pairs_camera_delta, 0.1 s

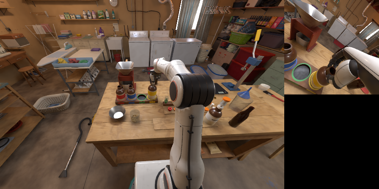R 101 -105 921, 1 73 68, -2 -68 73, 29, tips 21 42 176, 34 91 177, 8 94 178, -14 61 80, -31 60 72. Base. Camera 748, 0 -75 -66

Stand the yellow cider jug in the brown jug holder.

position x=+1 y=+8 z=+7 rotation rx=+0.1 ry=+0.0 rz=+0.0 grip=-15 thumb thumb_x=+3 thumb_y=+36 thumb_z=-13 index index_x=-3 index_y=-16 index_z=-5 middle middle_x=+0 middle_y=-20 middle_z=-8 ring ring_x=-1 ring_y=+0 ring_z=+0 little little_x=+1 little_y=+0 little_z=+0
